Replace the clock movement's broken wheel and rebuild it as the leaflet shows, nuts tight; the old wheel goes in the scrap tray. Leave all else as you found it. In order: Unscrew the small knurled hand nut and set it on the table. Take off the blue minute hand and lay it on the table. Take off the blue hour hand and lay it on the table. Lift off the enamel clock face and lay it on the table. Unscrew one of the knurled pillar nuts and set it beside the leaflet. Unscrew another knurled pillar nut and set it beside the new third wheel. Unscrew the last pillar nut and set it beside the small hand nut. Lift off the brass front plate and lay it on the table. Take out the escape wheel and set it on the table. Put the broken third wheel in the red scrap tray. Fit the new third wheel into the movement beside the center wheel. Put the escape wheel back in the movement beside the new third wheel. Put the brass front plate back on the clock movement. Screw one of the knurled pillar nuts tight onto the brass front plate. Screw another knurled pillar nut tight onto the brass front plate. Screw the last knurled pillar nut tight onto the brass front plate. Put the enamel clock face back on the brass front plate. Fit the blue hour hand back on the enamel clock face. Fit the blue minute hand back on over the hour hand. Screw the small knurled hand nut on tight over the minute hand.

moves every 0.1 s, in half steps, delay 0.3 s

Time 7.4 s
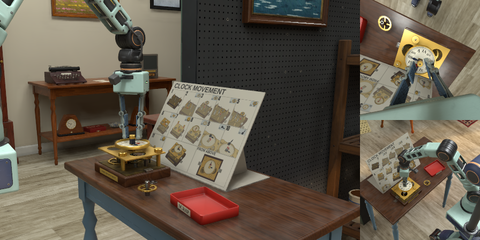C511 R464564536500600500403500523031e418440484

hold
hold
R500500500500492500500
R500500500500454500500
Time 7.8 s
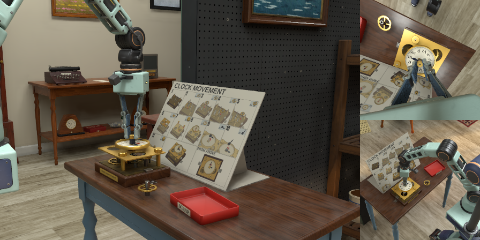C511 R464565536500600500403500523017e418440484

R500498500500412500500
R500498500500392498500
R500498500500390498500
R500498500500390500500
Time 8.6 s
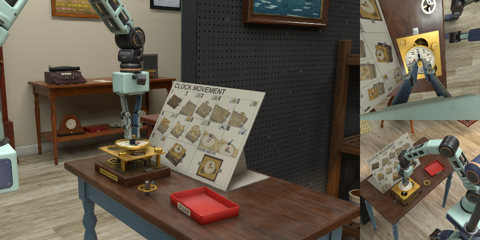C511 R464565536500600500434500425017e424439480

R500498500500390500500
R500498500500390500500
R500498500500390500500
R500498500500392498500
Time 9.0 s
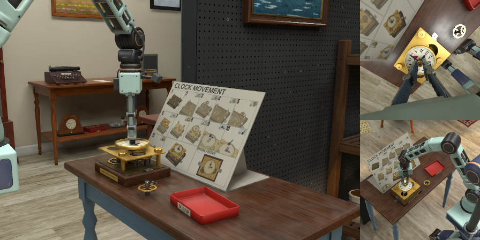C511 R464565536500600500513500401017e430439476

R500498500500390498500
R500498500500390498500
R500498500500390500500
R500498500500392500500e535512480
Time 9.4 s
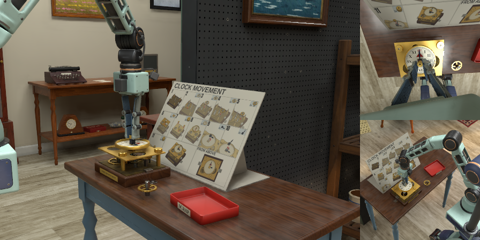C511 R464565536500600500583500444017e436440472

R500498500500390498500
R500498500500388498500
R500498500500390500500
R500498500500390500500
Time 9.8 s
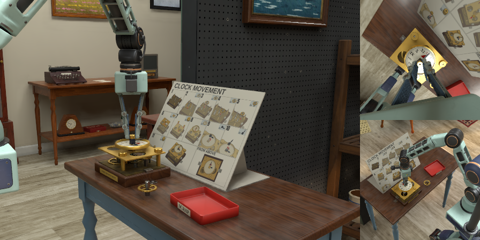C511 R464564536500600500597500525017e442442468

R500498500500390500500
R500498500500390500500
R500498500500388500500e537524478
R500498500502390500500
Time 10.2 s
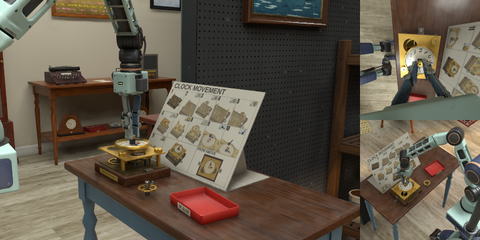C511 R464564536500600500546500589017e449445464

R500498500502398500500
R500498500500438500500
hold
hold
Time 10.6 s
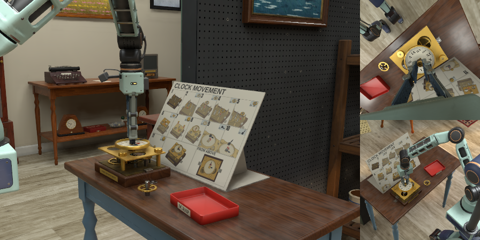C511 R464564536500600500472500596017e457450460

hold
R500498500500500500513
hold
hold
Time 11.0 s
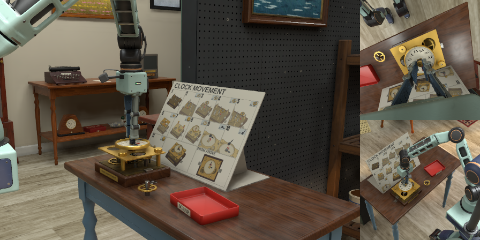C511 R464564536500600500447500585017e459452459

hold
R500502500500526500500
R500500500500570500500
R498500500500600500500
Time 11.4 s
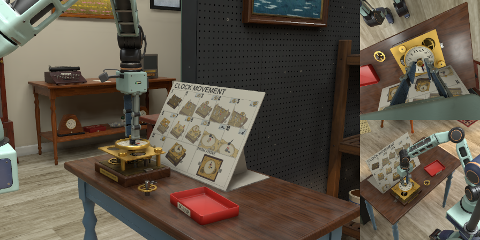C511 R464564536500600500447500585030e459452459

R498500500500608500500e470478513
R500500500502610502500
R500500500500608502500
R500498500500610500500
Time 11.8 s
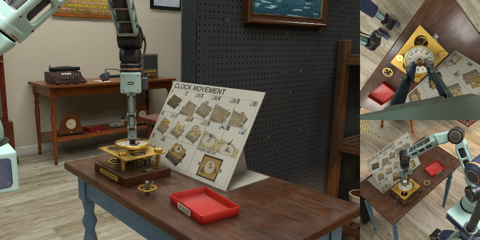C511 R464564536500600500502500600030e455449461

R500498500500608500500
R500500500500610500500
R500500500500610502500
R500500500500610502500
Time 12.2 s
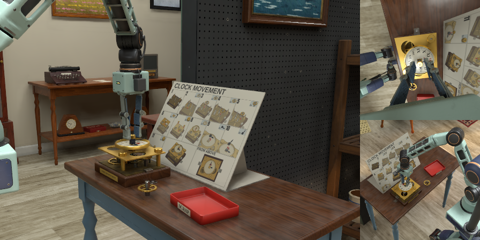C511 R464564536500600500576500566030e448445465

R500500500500612500500
R500500502500610500500
R500500500500608500500e478494514
R500500498500610502500
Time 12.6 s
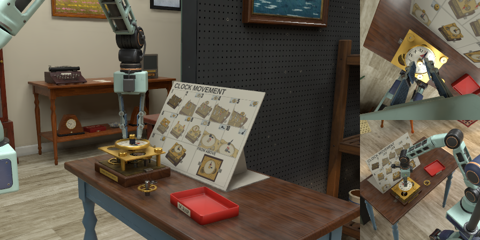C511 R464564536500600500599500486030e441442469

R500500498500610502500
R500500500500610500500
R500500500500610500500
R500500500500608500500
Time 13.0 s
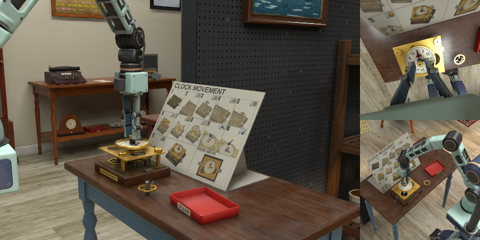C511 R464564536500600500556500417030e435440472

R500500500500610500500
R500500500500610500500
R500500500500608502500
R500500500500610502500
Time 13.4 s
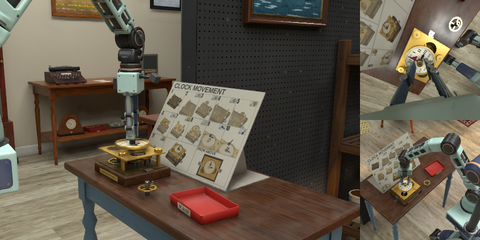C511 R464564536500600500486500401030e429439476

R500500500500610500500
R500500500500608500500
R500500500500610500500e480502513
R500500500500584500482
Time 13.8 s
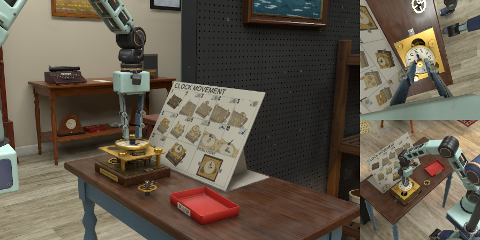C511 R464564536499600500411499454030e424439480

R500500500500540500500
hold
hold
hold
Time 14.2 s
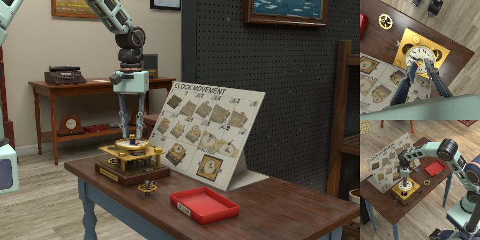C511 R464564536500600500403500522027e419439483

hold
R500500500500474500500
R500500500500430500500
R500500500500400498500
R500500500500390498500
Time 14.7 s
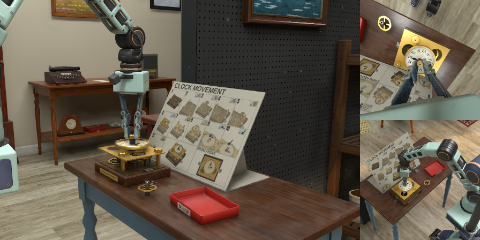C511 R464564536500600500403500523017e419440483

R500500500500388500500
R500500500500390500500
R500500500500392500500
R500500500500390500500
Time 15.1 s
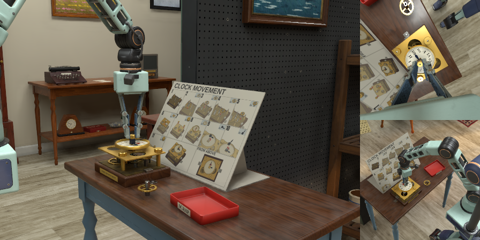C511 R464564536500600500405500468017e423439481

R500500500500388500500
R500500500500390500500
R500500500500390500500
R500500500500390500500e531506481
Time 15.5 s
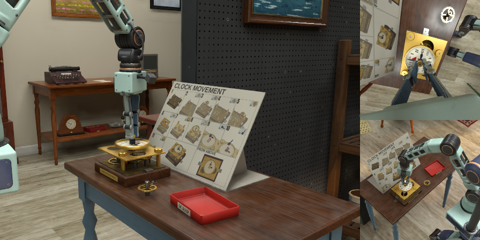C511 R464564536500600500472500404017e428439477

R500500500500392498500
R500500500500392498500
R500500500500388498500
R500500500498388500500
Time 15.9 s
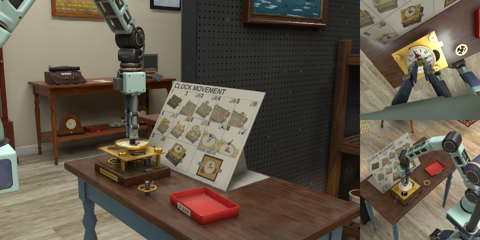C511 R464564536500600500553500415017e434440473

R500500500498392500500
R500500500500392500500e535512480
R500500500500390500500
R500500500500388500500
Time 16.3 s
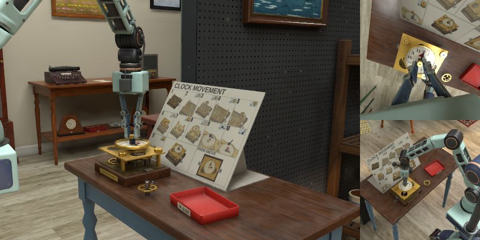C511 R464564536500600500599500484017e440441469

R500500500500388500500
R500500500502392500500
R500500500502390500500
R500500500500388500500
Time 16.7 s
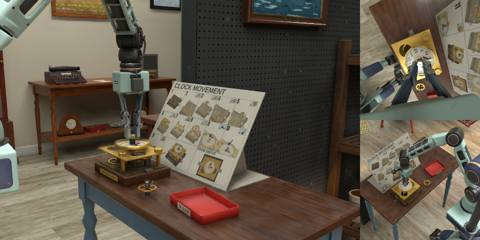C511 R464564536500600499577500563017e447444465

R500500500500392500500e537526480
R500500500500392500500
R500500500500414500500
R500500500500462500500
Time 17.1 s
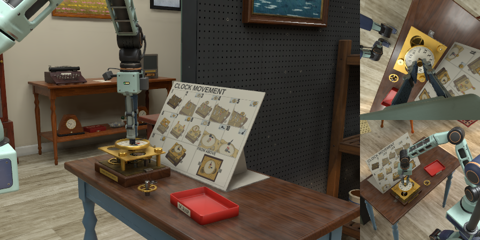C511 R464564536500600500504500600017e454448461

hold
hold
R500500500500500500513
hold
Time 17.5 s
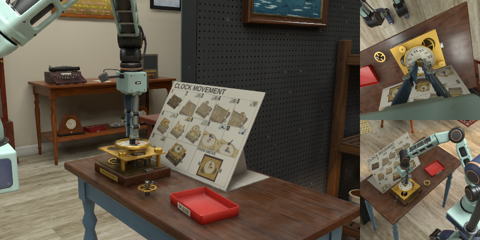C511 R464564536500600500448500585017e459452458

hold
hold
R500500500500508500500
R500500500500548500500
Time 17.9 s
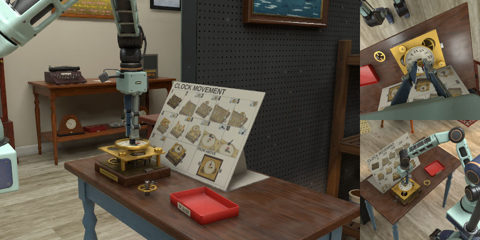C511 R464564536500600500447500585028e459452458

R500500500500588500500
R498500500500606500500
R500500500500612500500
R500500500502610500500e472482513
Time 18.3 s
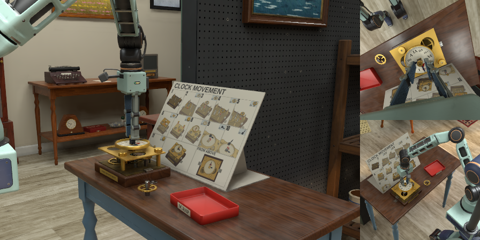C511 R464564536500600500454500589030e458451459

R500498500502610502500
R500500498500608502500
R500500502500608500500
R500500502500610500500
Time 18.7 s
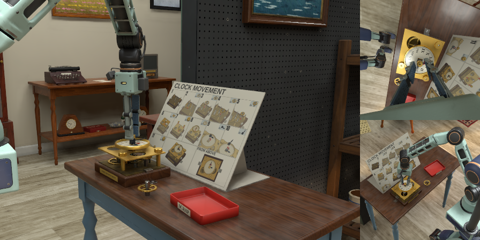C511 R464564536501600500542500591030e450446463

R500498500500610502500
R500498500500610502500
R500500500500610500500
R500500500500610500500
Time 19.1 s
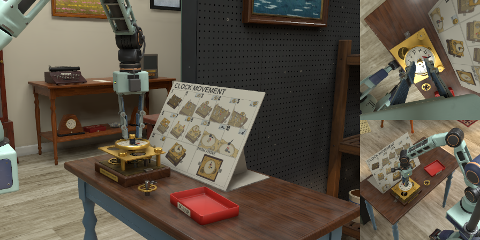C511 R464564536501600500596499528030e443443467

R500500500500610502500
R500500500500610502500
R500500500500608500500
R500500500500608500500
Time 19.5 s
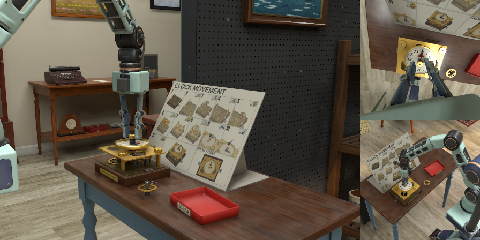C511 R464564536500600500585500447030e437440471

R500500500500610502500e482498513
R500500500500610502500
R500500498500608500500
R498500500500610500500
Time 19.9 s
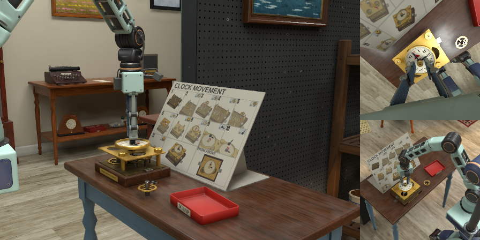C511 R464564536500600500517500401030e431439475

R500500500500610500500
R502500500500610500500
R500502500500608500500
R500502500500610502500
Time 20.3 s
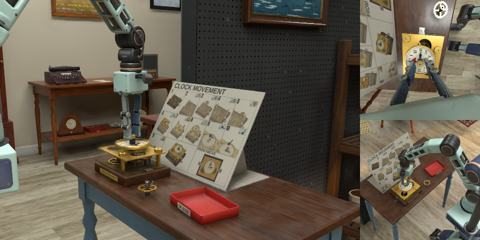C511 R464564536500600500438500422030e426439479

R500500500500602502482
R500500500500562500500
R498500500500520498500
hold
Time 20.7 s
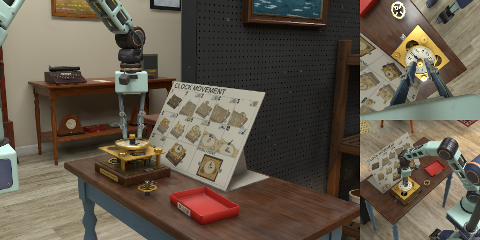C511 R464564536499600500400499495030e420439483

hold
hold
R500500500500492500500
R500500500500452500500
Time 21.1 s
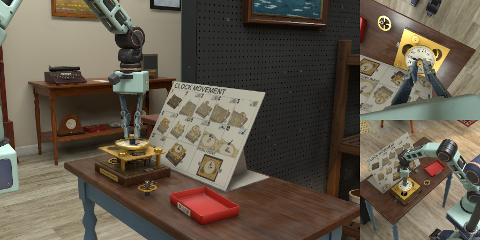C511 R464564536500600500403500523017e418439484

R500500500500410500500
R500500500500394500500e531498481
R500500500500392500500
R500500500500390500500
